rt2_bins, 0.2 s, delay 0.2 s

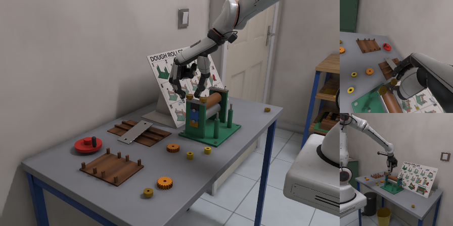R 566 36 170, 1 -1 -100, 85 52 0, 28, tips 22 42 176, 34 91 178, 9 91 178, -14 57 94, -30 55 85. Base. Camera 51 881 496, 54 -76 -38, -81 -58 1

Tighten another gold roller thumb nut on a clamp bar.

0 128 128 127 128 128 194 203 128 128 128 128 128 128 128 128 128 128 128 128 128 128 128 128 128 128
